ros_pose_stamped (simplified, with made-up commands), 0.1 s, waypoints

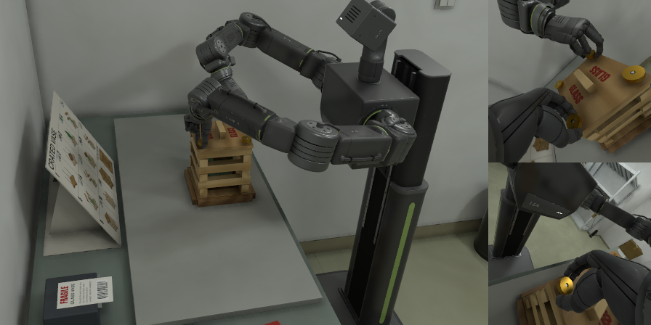R 404 -102 1058, 0 0 -100, -54 84 0, 32, tips 12 17 104, 20 61 105, 6 62 106, -8 34 55, -18 33 49. L 528 22 1056, 1 3 -100, -3 100 3, 19, tips 14 -23 104, 20 -56 106, 5 -54 105, -8 -34 49, -18 -34 44. Base. Camera 769 1275 1788, -24 -82 -53, -97 25 5
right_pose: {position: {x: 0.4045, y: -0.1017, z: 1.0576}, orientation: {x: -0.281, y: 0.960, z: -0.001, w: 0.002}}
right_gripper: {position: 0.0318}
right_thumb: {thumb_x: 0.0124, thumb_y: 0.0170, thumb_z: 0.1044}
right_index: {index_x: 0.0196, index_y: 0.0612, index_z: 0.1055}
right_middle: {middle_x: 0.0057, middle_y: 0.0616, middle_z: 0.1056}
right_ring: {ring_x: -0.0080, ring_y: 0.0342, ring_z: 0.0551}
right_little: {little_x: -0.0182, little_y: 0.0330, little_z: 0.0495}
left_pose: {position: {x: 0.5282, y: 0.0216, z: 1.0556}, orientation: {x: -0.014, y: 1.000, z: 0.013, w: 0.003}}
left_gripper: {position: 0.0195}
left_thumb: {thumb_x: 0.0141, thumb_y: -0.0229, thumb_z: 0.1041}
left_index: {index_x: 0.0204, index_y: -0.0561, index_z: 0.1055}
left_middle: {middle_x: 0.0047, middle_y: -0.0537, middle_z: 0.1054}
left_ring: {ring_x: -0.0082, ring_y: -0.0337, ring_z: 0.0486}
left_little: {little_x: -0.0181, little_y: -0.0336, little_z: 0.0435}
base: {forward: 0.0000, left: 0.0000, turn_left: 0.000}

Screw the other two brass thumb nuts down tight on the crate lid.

right_pose: {position: {x: 0.4042, y: -0.1016, z: 1.0557}, orientation: {x: -0.297, y: 0.955, z: 0.001, w: -0.002}}
right_thumb: {thumb_x: 0.0118, thumb_y: 0.0177, thumb_z: 0.1045}
right_ring: {ring_x: -0.0080, ring_y: 0.0345, ring_z: 0.0543}
right_little: {little_x: -0.0181, little_y: 0.0330, little_z: 0.0496}
left_pose: {position: {x: 0.5273, y: 0.0211, z: 1.0552}, orientation: {x: 0.134, y: 0.991, z: -0.002, w: 0.000}}
left_gripper: {position: 0.0052}
left_thumb: {thumb_x: 0.0121, thumb_y: -0.0329, thumb_z: 0.1011}
left_index: {index_x: 0.0184, index_y: -0.0461, index_z: 0.1025}
left_middle: {middle_x: 0.0047, middle_y: -0.0477, middle_z: 0.1032}
left_ring: {ring_x: -0.0083, ring_y: -0.0344, ring_z: 0.0480}
left_little: {little_x: -0.0180, little_y: -0.0344, little_z: 0.0429}
base: {forward: 0.0004, left: 0.0004, turn_left: 0.000}
